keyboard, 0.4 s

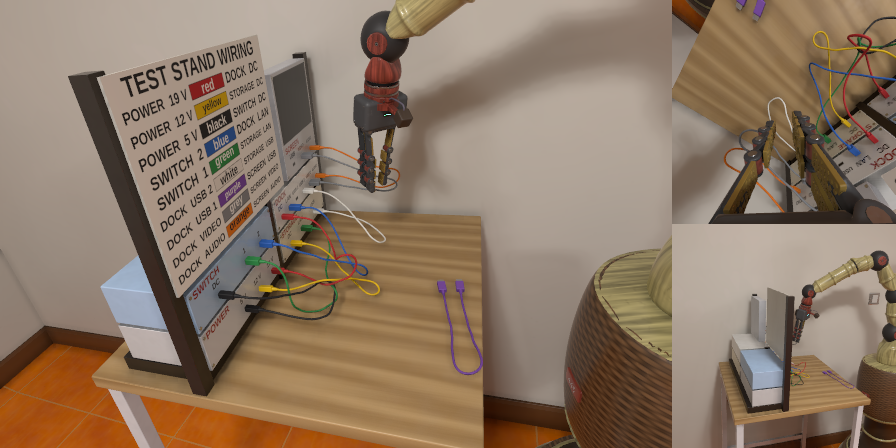R 47 349 823, -10 98 16, -89 -2 -45, 24. Base. Camera 549, -5 48 88, 99 10 0

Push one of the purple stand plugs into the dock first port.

> d64 f42 s68 e26
